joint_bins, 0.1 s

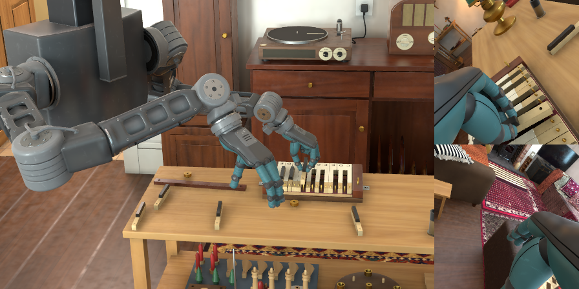R joints 82 31 -75 101 -129 87 -113, 587 -61 345, 0 0 -100, 100 0 0, 96, tips 15 -12 123, 21 106 124, 4 106 125, -13 107 122. L joints -44 26 38 122 25 -56 21, 289 568 82, -1 8 -100, -85 -52 -3, 7, tips 15 -35 124, 24 -56 126, 6 -57 125, -10 -42 56. Torso joints 394. Base. Camera 1409 -1121 1019, -60 69 -39, 76 64 -4

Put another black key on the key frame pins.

128 128 128 128 128 128 128 255 128 128 128 128 128 128 128 128 128 128 128 128 129 128 128 127 127 128 129 0 128 128 128 128 128 128 128 128 128 128 128 128 128 128 128 128
